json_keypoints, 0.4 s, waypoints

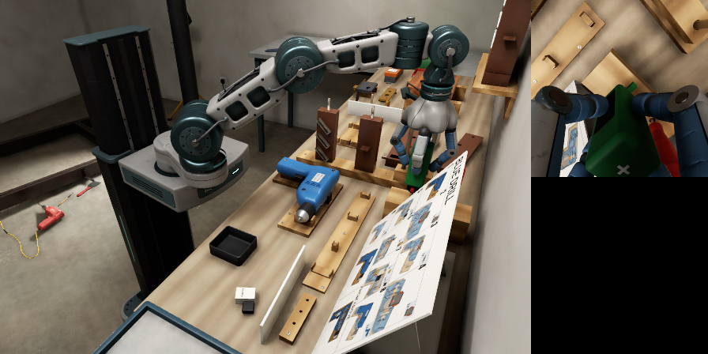R 631 245 179, 0 0 -100, 99 15 0, 40, tips 0 -28 158, 30 0 158, 0 31 158, -29 0 158. Base. Camera 803 -537 624, -53 65 -55, 79 62 -3
{"arm": {"points": [631.0, 245.1, 298.9, 601.4, 240.3, 178.9, 660.8, 249.1, 179.0], "thumb": [0.0, -28.2, 157.6], "index": [30.3, 0.0, 158.3], "middle": [0.0, 30.8, 158.2], "ring": [-28.7, 0.0, 157.8]}, "base": [0.0, 0.0, 0.000]}

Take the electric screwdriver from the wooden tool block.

{"arm": {"points": [616.6, 239.7, 335.6, 602.9, 239.1, 214.7, 642.3, 244.9, 216.8], "thumb": [0.0, 9.1, 134.2], "index": [-23.0, 0.0, 118.1], "middle": [0.0, -21.5, 118.9], "ring": [21.6, 0.0, 120.0]}, "base": [0.1, 0.0, 0.000]}
